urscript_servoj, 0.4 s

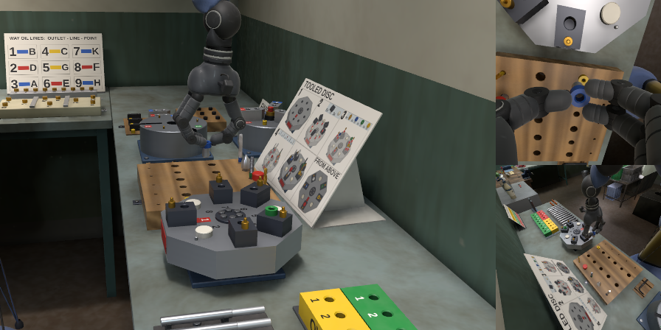R joints 3 132 -11 115 -69 40 -47, 484 -643 996, -10 5 -99, -94 31 11, 12, tips 0 -19 158, 15 16 160, -15 16 161. Torso joints 497. Camera -167 -1609 1356, 59 74 -33, 79 -61 3
servoj([0.0445, 2.3014, -0.1866, 2.0016, -1.2013, 0.6897, -0.8181])
rq_move(235)
set_thumb([0.000, -0.019, 0.158])
set_index([0.015, 0.016, 0.160])
set_middle([-0.015, 0.016, 0.161])
set_torso([0.497])

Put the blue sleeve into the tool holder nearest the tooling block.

servoj([0.0551, 2.2841, -0.3112, 1.9036, -1.2023, 0.6608, -0.9725])
rq_move(255)
set_thumb([0.000, -0.009, 0.154])
set_index([0.015, 0.007, 0.156])
set_middle([-0.015, 0.006, 0.155])
